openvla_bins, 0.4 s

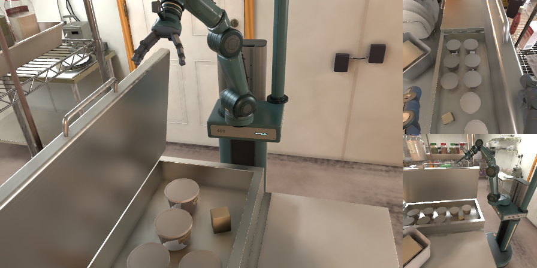R -108 -188 914, -18 93 -31, -96 -10 28, 106, tips 0 -64 122, 10 62 123, -10 62 123. Camera 1776, -7 -85 -52

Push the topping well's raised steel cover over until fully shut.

90 144 152 128 129 128 255 128 128 128 128 128 128 128 128 128
